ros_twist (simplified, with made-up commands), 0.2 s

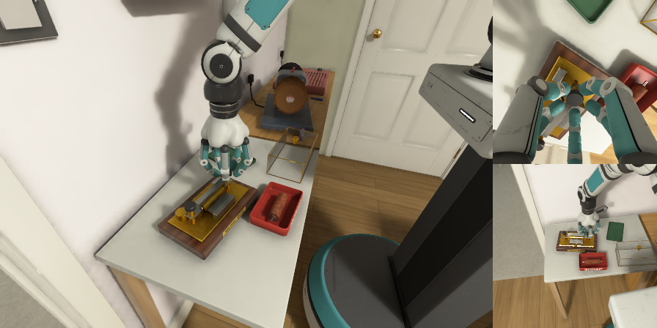R 608 179 96, 0 0 -100, -80 60 0, 32, tips 0 -24 147, 22 -7 146, 14 20 146, -14 19 146, -23 -7 147. Camera 447 606 443, 20 -78 -59, -96 -27 2

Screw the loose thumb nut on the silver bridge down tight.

twist: {linear: {x: -0.001, y: -0.003, z: -0.006}, angular: {x: 0.00, y: 0.01, z: 1.95}}
gripper: {position: 0.026}
thumb: {thumb_x: 0.000, thumb_y: 0.021, thumb_z: 0.001}
index: {index_x: -0.018, index_y: 0.006, index_z: 0.001}
middle: {middle_x: -0.008, middle_y: -0.018, middle_z: 0.000}
ring: {ring_x: 0.013, ring_y: -0.017, ring_z: -0.001}
little: {little_x: 0.023, little_y: 0.006, little_z: -0.002}
